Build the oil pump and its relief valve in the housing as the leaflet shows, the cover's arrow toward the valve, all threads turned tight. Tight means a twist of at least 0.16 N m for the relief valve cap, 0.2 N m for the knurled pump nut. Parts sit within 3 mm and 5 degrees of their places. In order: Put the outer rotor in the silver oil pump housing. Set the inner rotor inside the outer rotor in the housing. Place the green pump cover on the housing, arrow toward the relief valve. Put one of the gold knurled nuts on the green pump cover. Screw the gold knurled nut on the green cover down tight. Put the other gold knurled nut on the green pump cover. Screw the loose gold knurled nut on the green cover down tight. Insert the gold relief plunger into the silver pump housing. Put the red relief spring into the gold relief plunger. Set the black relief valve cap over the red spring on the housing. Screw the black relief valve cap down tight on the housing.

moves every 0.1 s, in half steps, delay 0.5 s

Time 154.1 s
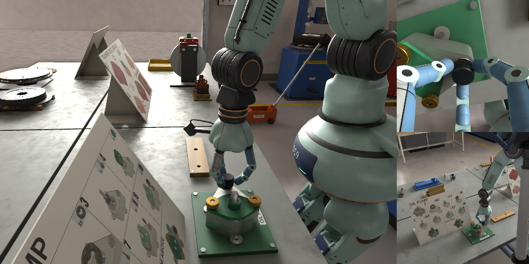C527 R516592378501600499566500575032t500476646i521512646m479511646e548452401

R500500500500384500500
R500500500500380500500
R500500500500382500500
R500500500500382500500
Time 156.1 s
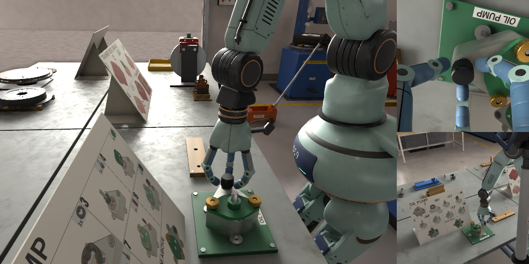C527 R516592378501600500499500400038t500473646i523513646m477513646e548452400

R500500500500382500500t500504500i496498500m504498500
R500500500498384501500
R500500500498392501500t500504500i496498500m504498500
R500500500500430500500t500501500i500499500m501500500
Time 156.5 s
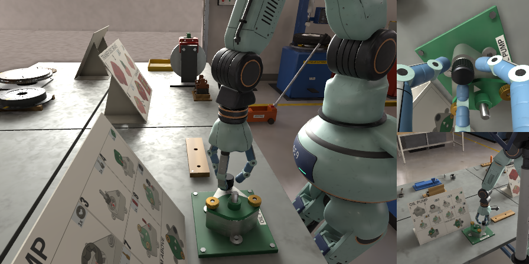C527 R516592378501600500577499436038t500473646i523513646m477513646e548452400

R500500500500486500500t500504499i495497498m505497498
R500500500500546500500t500503500i498499500m502499500
R500500500500594500500t500504499i495497498m505497498
R500500500500614500500t500507497i488494495m510493495
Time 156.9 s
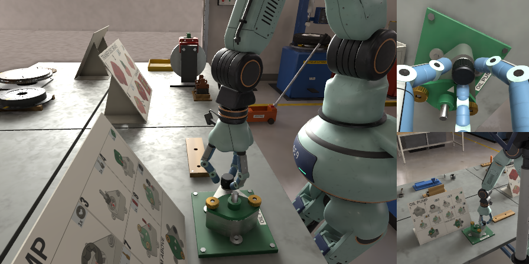C527 R516592378501600500600499509032t500476646i521512646m479512646e548452400

R500500500500620500500t500511495i483492492m515490492
R500500500500620500500t500511495
R500498500500616500500i485493492
R500498500500616500500
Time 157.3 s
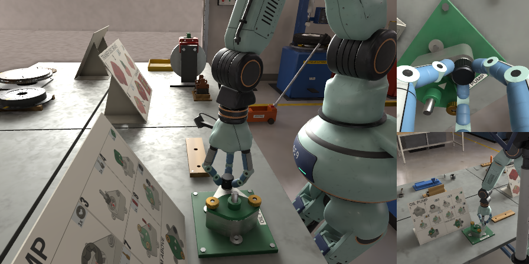C527 R516592378501600500599500515027t500479646i519510646m482511646e548452401

R500500500500616500500
R500498500500616500500
R500498500499616498500
R500500500499616498500
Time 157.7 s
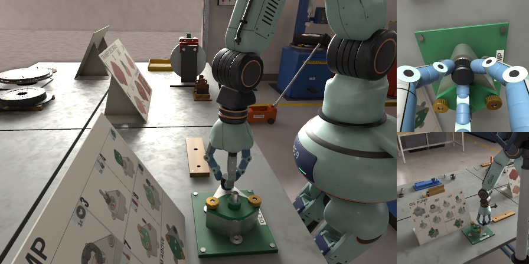C527 R516592378500600500573500431023t500480646i517510646m483510646e548452401

R500498500500620500500
R500498500500616500500
R500500500500618500500
R500498500500618500500
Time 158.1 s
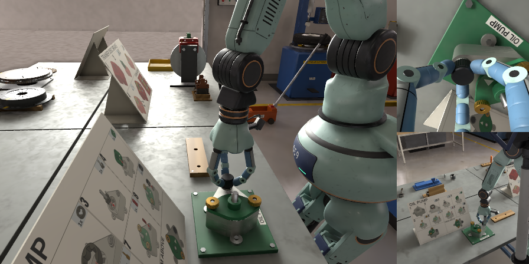C527 R516592378500600500503500400023t500480646i517510646m483509646e548452400

R500498500500618500500
R500500500500618500500
R500498500500618500500
R500498500500616500500
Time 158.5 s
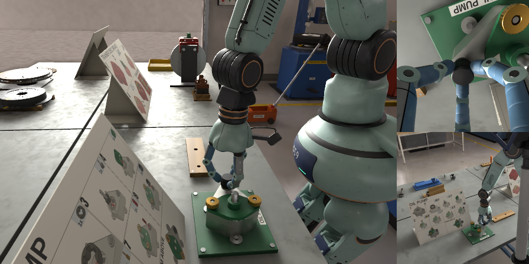C527 R515592378500600500417500444023t500480646i517510646m483509646e548452400

R500498500498618501500
R500498500498618501500
R500498500500616500500i487492493m515493492
R500498500500614500500
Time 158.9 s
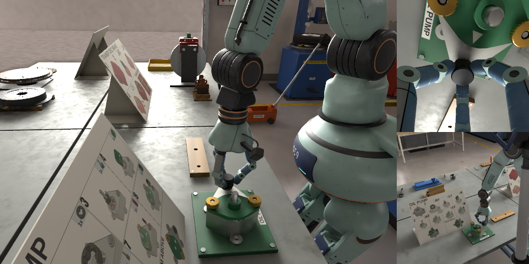C527 R515592378500600500404500530023t500480646i517510646m483509646e548452400

R499498498500616500500t500508497i490494495m511494495
R499498498500616500500t500503499i496498499m504498499
R500500500500610500500t500499500i501501500m499500500
R500500500500570500500t500497500i502502500m497501500
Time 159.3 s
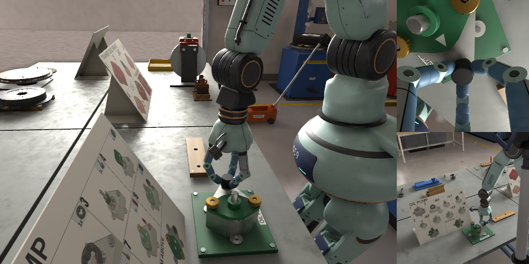C527 R516592378500600500464500593023t500480646i517510646m483509646e548452400

R500500500500524500500t500496500i503502500m496501500
hold
R500500500t500498500i502501500m498501500
R500500500500492500500t500498500i502501500m498501500
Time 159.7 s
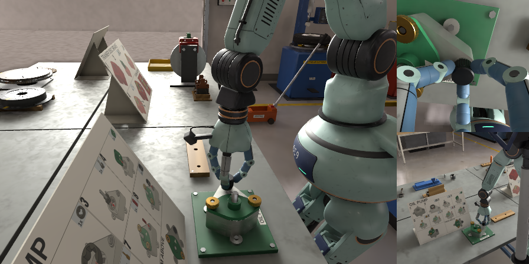C527 R516592378501600500549500587025t500480646i518510646m483511646e548452400

R500500500500450500500i502501500m498501500
R500500500500406500500
R500500500500388500500t500499500m499501500
R500500500500382500500
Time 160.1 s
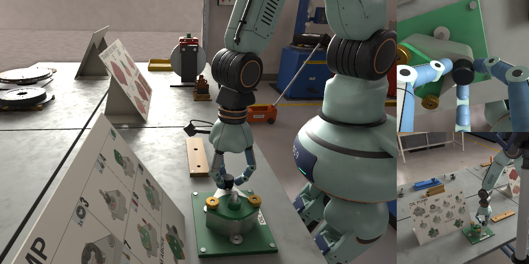C527 R515592378500600500566500576033t500475646i521512646m479512646e548452400

R500500500500382500500
R500500500500382500500
R500500500500382500500
R500500500500382500500
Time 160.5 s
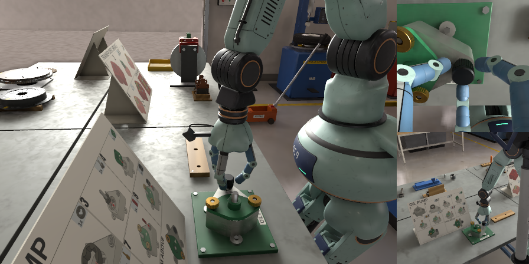C527 R515592378501600500523500597037t500474646i523513646m477513646e548452400

R500500500500384500500
R500500500500382500500
R500500500500384500500
R500500500500384500500
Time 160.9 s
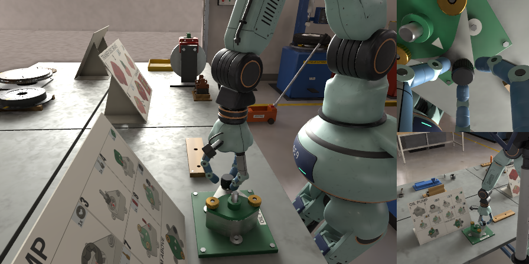C527 R515592378501600500447500585037t500473646i523513646m477513646e548452400

R500500500500384500500
R500500500500382500500
R500500500500382500500
R500500500500384500500
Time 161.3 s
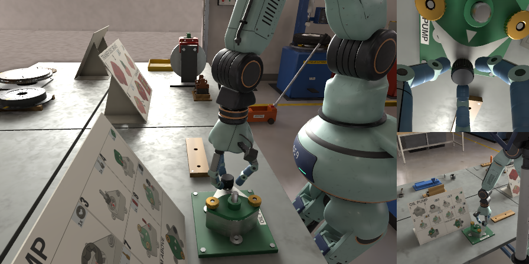C527 R515592378500600500400500500038t500473646i523513646m477513646e548452400

R500500500500384500500
R500500500500386500500
R500500500500384500500
R500500500500380500500
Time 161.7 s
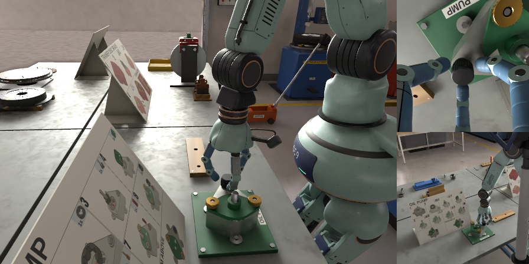C527 R515592378500600500437500422038t500473646i523513646m477513646e548452400

R500500500500382500500
R500500500501384502500
R500500500501384502500
R500500500500382500500t500504500i496498500m504498500
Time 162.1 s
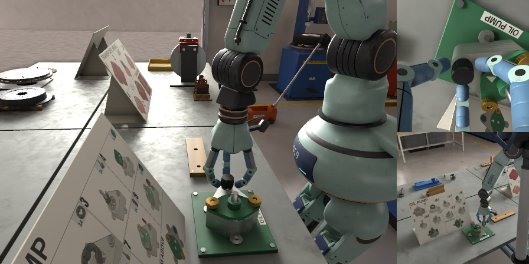C527 R516592378500600499521499402038t500473646i523513646m477513646e548452400

R500500500500380500500
R500500500500390500500t500504500i496498500m504498500
R500500500500432500500t500504500i497498500m504498500
R500500500500486500500t500503499i496498498m504497498
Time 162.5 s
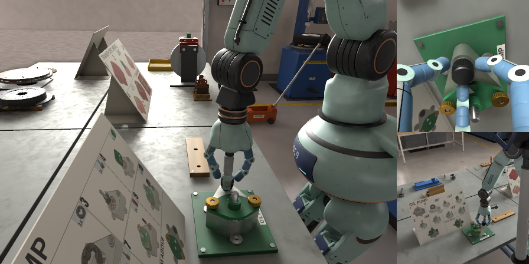C527 R516592378500600500589500455038t500473646i523513646m477513646e548452400

R500500500500546500500t500506498i491495496m509495496
R500500500500594500500t500507497i489494495m510494495
R500500500500614500500t500507497i489494495m510494495
R500500500500616500500t500508496i488494494m510493494
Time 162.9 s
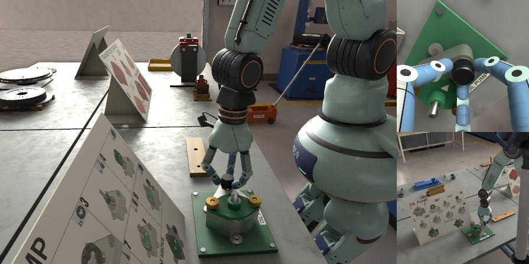C527 R516592378500600500593500535029t500478646i519511646m481511646e548452400

R500500500500620500500t500509496i486494494m512492494
R500498500500616500500t500510496i485493493m512491494
R500498500500616500500
R500500500500618500500i486494493
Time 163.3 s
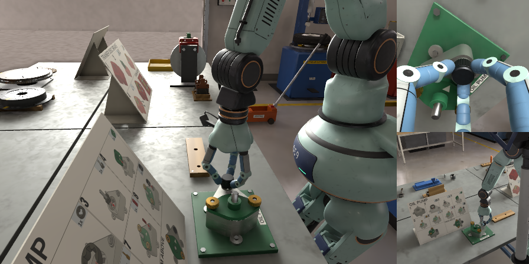C527 R516592378500600500600500493024t500480646i518509646m483511645e548452400

R500500500500620500500m512491493
R500498500500616500500
R500498500500616500500
R500500500500618500500
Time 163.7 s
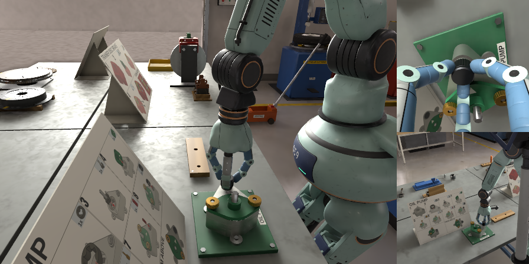C527 R516592378500600500557500418023t500480645i517509646m484510645e548452400

R500500500500616500500
R500498500499616498500
R500498500500616500500
R500500500500618500500
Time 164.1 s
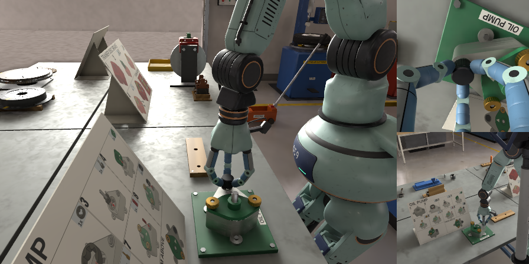C527 R516592378500600500481500402023t500480646i517509646m483510645e548452400

R500500500498616501500
R500498500500620500500
R500498500500618500500
R500500500500616500500
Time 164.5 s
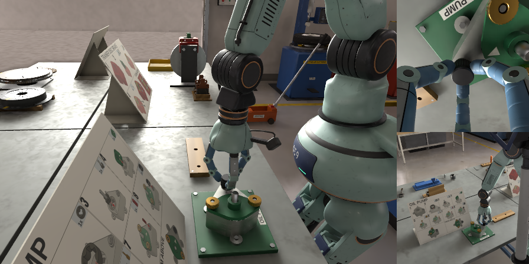C527 R515592378501600500412501453023t500480646i517509645m483510645e547452400

R500500500500616500500
R500498500500616500500
R500498500500618500500
R500500500500616500500t500508496i490495495m509493495
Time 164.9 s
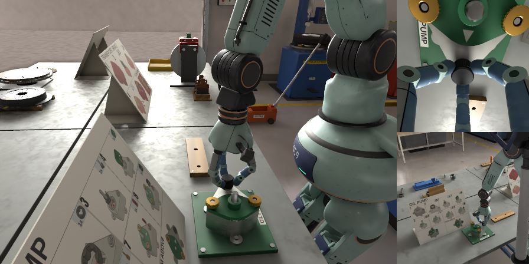C527 R515592378501600500409501541023t500480646i517509645m483510645e547452400

R499500498500616500500t500503499i496498499m503498499
R499498498500608500500t500499500i501501500m499500500
R500498500501568502500t500497500i503502500m498501500
R500500500501522502500t500495500i503502500m497501500
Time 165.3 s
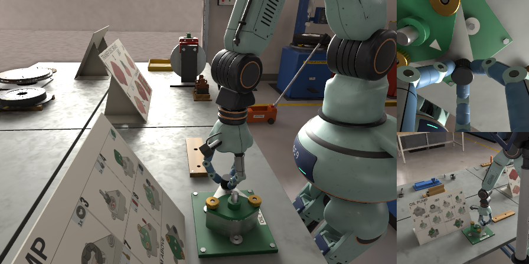C527 R516592378501600500485500599023t500480646i517509645m483510645e547452400

hold
Rt500498500
R500500500500492500500t500499500i502501500m498501500
R500500500500452500500i502502500m498501500
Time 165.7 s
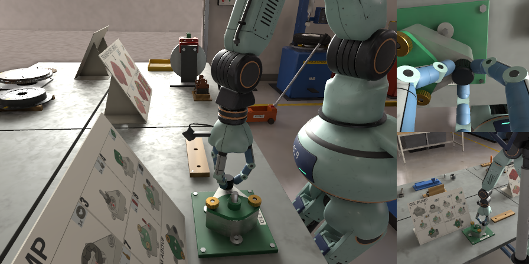C527 R515592378501600499558500582025t500480646i518510646m482511646e547452400

R500500500500410500500t500498501
R500500500500392500500m498501501
R500500500500386500500i501500501
R500500500500386500500
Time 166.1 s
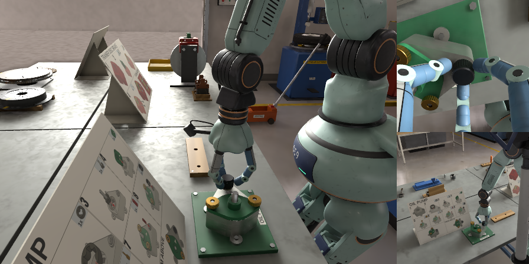C527 R515592378500600500565500576032t500475646i521512646m479512646e547452400

R500500500500388500500i501500500
R500500500500390500500
R500500500500388500500
R500500500500388500500
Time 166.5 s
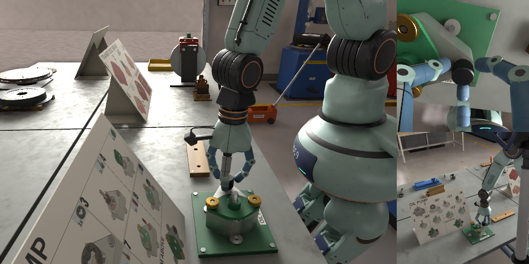C527 R515592378500600500503500600037t500473647i522513646m477513647e547452400

R500500500500386500500
R500500500500388500500
R500500500500390500500
R500500500500388500500
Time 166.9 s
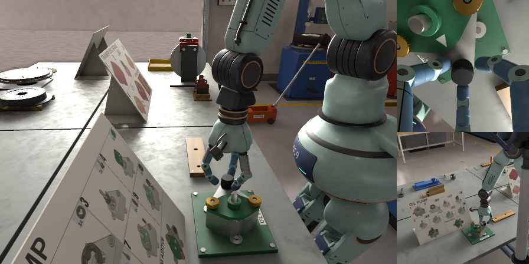C527 R515592378500600500427500568038t500473647i523513646m477514647e547452400

R500500500500388500500
R500500500501386502500
R500500500501386502500t500505500i496498500m505497500
R500500500500386500500
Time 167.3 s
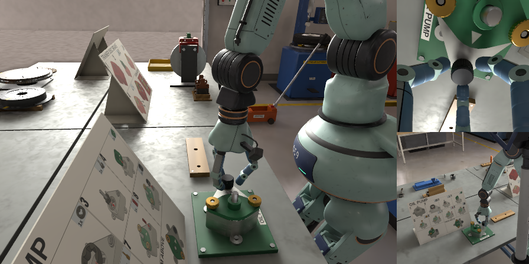C527 R515592378500600499401500488038t500473647i524513646m477514647e547452400

R500500500502398499500t500505500i496498500m505497499
R500500500500436500500t500505500i496498500m505497499
R500500500500478500500i496498500m503498500
Rt500501500i499500500m501500500
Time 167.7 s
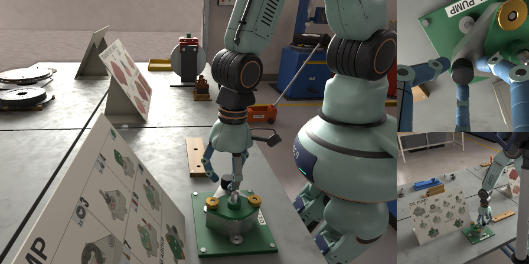C527 R515592378500600500435500424038t500473647i524513646m477514647e547452400

Rt500510495i489493494m513493493
Rt500518491i479487487m523487486
Rt500515492i483490490m519490489
R500500500500508500500i483490490m519489489
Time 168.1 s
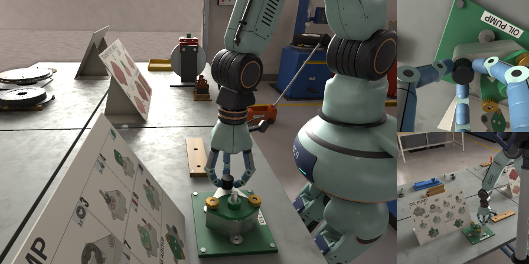C527 R515592378501600500502500400026t500479647i519511646m482510647e547452400

R500500500500542500500t500515493
R500498500500578500500t500516492i481489489m520488488
R502498499500594500500t500518491i478488487m522486486
R502500499500596500500t500520490i476487485m524484484
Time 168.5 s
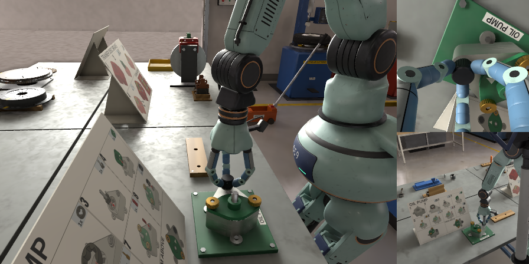C527 R515592378501600500502500400023t500481646i517510646m484509646e547452400

R500500500500596500500t500522488i473486482m527483481
R500498500500596500500t500523487i472485481m528483479
R502498499500598500500m527483480
R500500497500600500500
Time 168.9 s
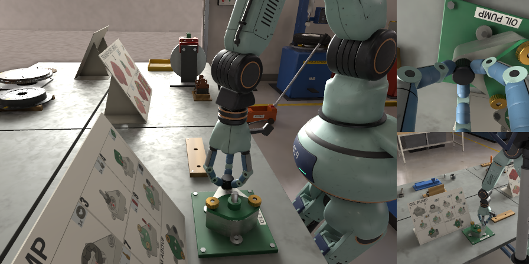C527 R515592378500600500462500407022t500481646i517509646m484510646e547452400

R499498498500600500500
R499498498500594500500
R499500498498576501500
R499498498498560501500
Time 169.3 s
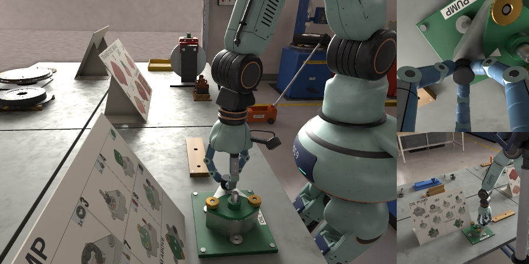C527 R515592378500600500414501448022t500481646i517509645m485510646e547452400

R499498498500554500500i473486482m527482480
R499498498500552500500
R499498498500552500500
R499498498500550500500
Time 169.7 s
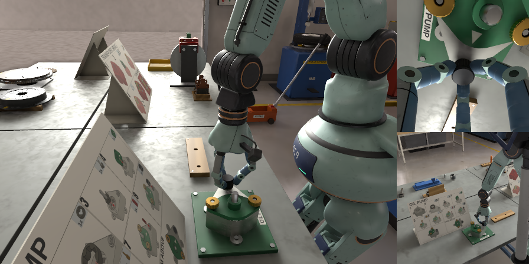C527 R516592378501600500402501521022t500481646i517509645m484510646e547452400

R499498498500550500500
R499498498500552500500
R499498498500554500500
R499498498500552500500
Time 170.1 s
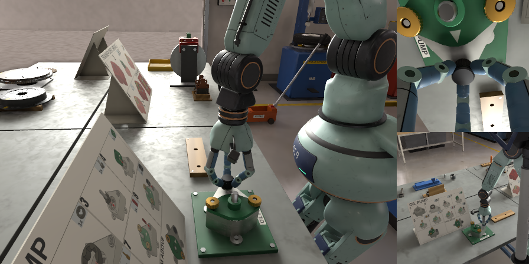C527 R516592378501600500420501561022t500481646i517509645m484509646e547452400

R497498500500552500500t500522488i471488482m525480480
R497498500501550502500
R497498500500538503500i470491482m524478480
R497498500498524501500
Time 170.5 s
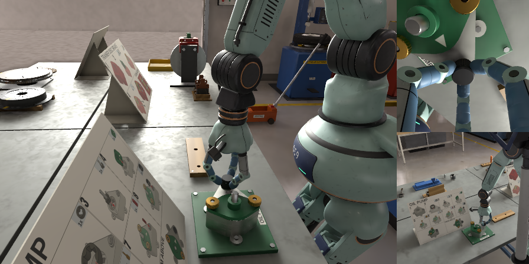C527 R516592378501600500454500589022t500481646i517509645m485510646e547452400

R497498500500520500500i469492481m522476480
R497498500500518500500
R500500500500496500500i468493481m522475480
R500500500500488500500
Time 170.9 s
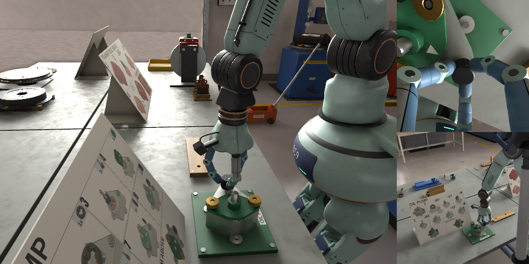C527 R516592378501600500487500599022t500481646i519506645m486512646e547452400

Ri468493481m522474480
hold
hold
Rt500515493i479493489m517484488
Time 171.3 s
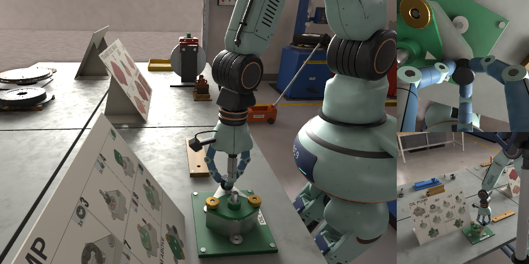C527 R516592378501600500503500600022t500482646i519506645m487513645e547452400

Rt500504499i494499498m504495498
Rt500498500i501501500m499501500
Rt500497500i502502500m497501500
Rt500494500i505504500m493503500
Rt500492500i505506500m491502500
Rt500494500m493501500
hold
